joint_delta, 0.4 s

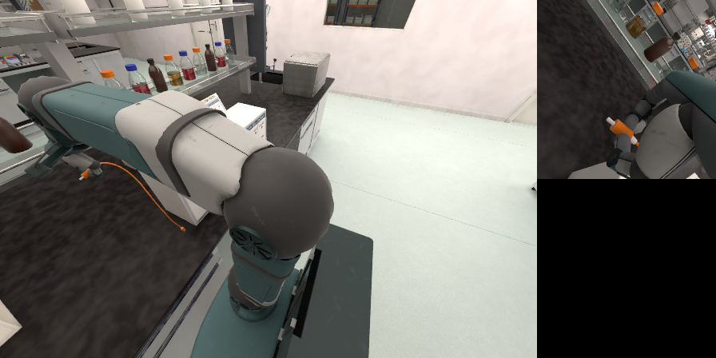R joints 3 -15 108 43 -10, 499 -15 1252, 12 -12 -99, 99 9 11, 0, tips 19 35 106, 19 56 107, 7 45 63. Torso joints 606. Base. Head -66 46. Camera -27 99 1559, 29 -64 -72, -91 -41 0

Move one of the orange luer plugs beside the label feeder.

R486499575426518499t502516492i504483489m500500500 B500500500 E501500
